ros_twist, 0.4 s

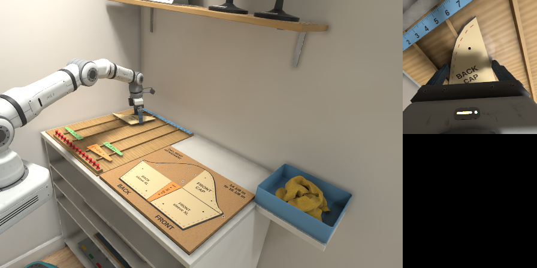R 820 -13 35, 5 -6 -100, -69 -72 1, 103. Base. Camera -355 -787 665, 85 28 -45, 36 -93 10

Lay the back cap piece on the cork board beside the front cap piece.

twist: {linear: {x: -0.106, y: -0.136, z: 0.079}, angular: {x: 0.00, y: 0.00, z: 0.00}}
gripper: {position: 0.089}
cmd_vel: {linear: {x: 0.000, y: 0.000}, angular: {z: 0.000}}
